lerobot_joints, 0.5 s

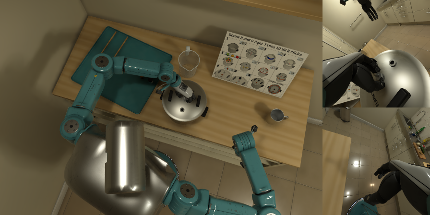R joints 56 76 -52 127 78 -115 163, 330 -381 238, 14 27 -95, -41 -86 -30, 66, tips 15 7 124, 21 88 125, 4 88 125. L joints 87 21 -97 87 98 -46 -23, 462 -19 188, 1 1 -100, -12 99 1, 31, tips 15 -24 124, 24 -70 125, 6 -70 125. Torso joints 418. Base. Camera 60 -191 1395, 23 19 -95, 51 -86 -5
{"right_j1.pos": 56.5, "right_j2.pos": 75.5, "right_j3.pos": -52.1, "right_j4.pos": 127.4, "right_j5.pos": 78.3, "right_j6.pos": -115.4, "right_j7.pos": 162.7, "right_grip.pos": 69, "right_thumb_x.pos": 14.8, "right_thumb_y.pos": 6.5, "right_thumb_z.pos": 123.9, "right_index_x.pos": 21.3, "right_index_y.pos": 87.5, "right_index_z.pos": 125.3, "right_middle_x.pos": 3.9, "right_middle_y.pos": 87.8, "right_middle_z.pos": 125.4, "left_j1.pos": 86.8, "left_j2.pos": 21.4, "left_j3.pos": -97.0, "left_j4.pos": 87.2, "left_j5.pos": 97.7, "left_j6.pos": -45.9, "left_j7.pos": -23.1, "left_grip.pos": 32, "left_thumb_x.pos": 14.8, "left_thumb_y.pos": -23.8, "left_thumb_z.pos": 124.2, "left_index_x.pos": 23.5, "left_index_y.pos": -69.6, "left_index_z.pos": 125.0, "left_middle_x.pos": 6.3, "left_middle_y.pos": -69.8, "left_middle_z.pos": 125.0, "t1.pos": 418.3, "forward.pos": 0.0, "left.pos": 0.0, "turn_left.pos": 0.0}

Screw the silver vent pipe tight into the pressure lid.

{"right_j1.pos": 56.4, "right_j2.pos": 75.5, "right_j3.pos": -52.1, "right_j4.pos": 127.4, "right_j5.pos": 78.3, "right_j6.pos": -115.4, "right_j7.pos": 162.6, "right_grip.pos": 69, "right_thumb_x.pos": 14.2, "right_thumb_y.pos": 5.9, "right_thumb_z.pos": 123.9, "right_index_x.pos": 21.3, "right_index_y.pos": 87.3, "right_index_z.pos": 125.3, "right_middle_x.pos": 3.9, "right_middle_y.pos": 87.6, "right_middle_z.pos": 125.3, "left_j1.pos": 88.5, "left_j2.pos": 20.9, "left_j3.pos": -100.6, "left_j4.pos": 103.5, "left_j5.pos": 51.8, "left_j6.pos": -56.2, "left_j7.pos": 58.2, "left_grip.pos": 32, "left_thumb_x.pos": 14.8, "left_thumb_y.pos": -23.9, "left_thumb_z.pos": 124.2, "left_index_x.pos": 23.5, "left_index_y.pos": -69.6, "left_index_z.pos": 124.9, "left_middle_x.pos": 6.2, "left_middle_y.pos": -69.7, "left_middle_z.pos": 125.1, "t1.pos": 418.2, "forward.pos": 0.0, "left.pos": 0.0, "turn_left.pos": 0.0}
